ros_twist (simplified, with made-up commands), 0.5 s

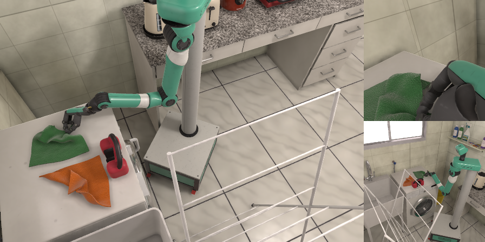R 528 -455 983, 70 -13 -70, -18 -98 0, 0, tips 26 51 149, 29 65 151, 9 54 80. Camera 1067 404 2288, -52 -20 -83, -37 93 0

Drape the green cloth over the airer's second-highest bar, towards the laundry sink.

twist: {linear: {x: 0.000, y: 0.000, z: 0.000}, angular: {x: 0.00, y: 0.00, z: 0.00}}
gripper: {position: 0.000}
thumb: {thumb_x: 0.002, thumb_y: 0.007, thumb_z: -0.002}
index: {index_x: 0.002, index_y: -0.009, index_z: -0.003}
middle: {middle_x: 0.000, middle_y: 0.003, middle_z: 0.000}
